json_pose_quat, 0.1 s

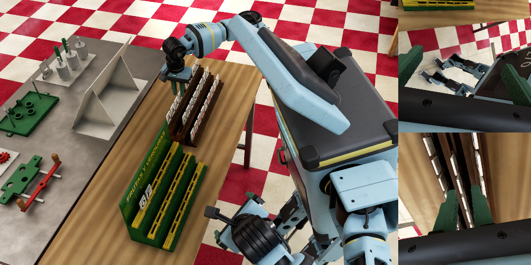R 388 -502 212, 0 1 -100, 89 -46 0, 20. L 320 211 414, 3 -70 -71, -74 -49 46, 110. Base. Camera 448 701 1253, -7 -68 -73, -99 16 -4
{"right": {"position": [0.388, -0.502, 0.212], "rotation": [0.002, -0.854, -0.520, -0.001], "gripper": 0.020}, "left": {"position": [0.320, 0.211, 0.414], "rotation": [0.341, 0.848, -0.370, 0.165], "gripper": 0.110}, "base": [0.000, 0.000, 0.000]}

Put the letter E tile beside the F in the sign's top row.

{"right": {"position": [0.384, -0.559, 0.199], "rotation": [0.000, -0.854, -0.520, 0.000]}}
